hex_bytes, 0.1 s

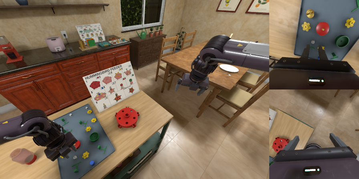R 305 395 433, 9 96 28, 95 1 -32, 110. L -333 598 179, 1 100 0, 63 0 77, 30. Base. Camera 679, 0 66 75, 100 0 0

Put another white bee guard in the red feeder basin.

8047FE8048008008000008047F881880F800817BA0800800800
